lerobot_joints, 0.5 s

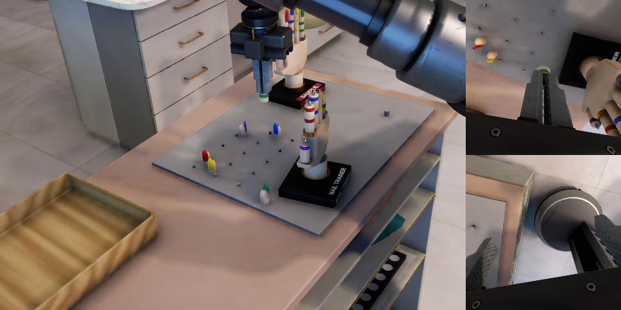R joints 132 34 -110 131 -70 29 -131, 400 -220 261, 0 0 -100, -68 -73 0, 110. L joints 124 41 -123 107 -74 21 -85, 508 332 206, 1 0 -100, -83 -56 -1, 4. Torso joints 741. Camera -331 851 708, 74 -38 -56, -51 -86 -8
{"right_j1.pos": 132.3, "right_j2.pos": 34.2, "right_j3.pos": -110.2, "right_j4.pos": 131.4, "right_j5.pos": -70.4, "right_j6.pos": 28.9, "right_j7.pos": -131.2, "right_grip.pos": 100, "left_j1.pos": 124.4, "left_j2.pos": 41.0, "left_j3.pos": -122.8, "left_j4.pos": 106.8, "left_j5.pos": -74.2, "left_j6.pos": 21.3, "left_j7.pos": -84.5, "left_grip.pos": 4, "t1.pos": 741.3}

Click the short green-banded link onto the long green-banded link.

{"right_j1.pos": 132.2, "right_j2.pos": 34.1, "right_j3.pos": -110.3, "right_j4.pos": 131.3, "right_j5.pos": -70.4, "right_j6.pos": 28.8, "right_j7.pos": -131.2, "right_grip.pos": 100, "left_j1.pos": 135.0, "left_j2.pos": 38.6, "left_j3.pos": -119.8, "left_j4.pos": 125.2, "left_j5.pos": -70.9, "left_j6.pos": 28.1, "left_j7.pos": -63.8, "left_grip.pos": 0, "t1.pos": 741.1}
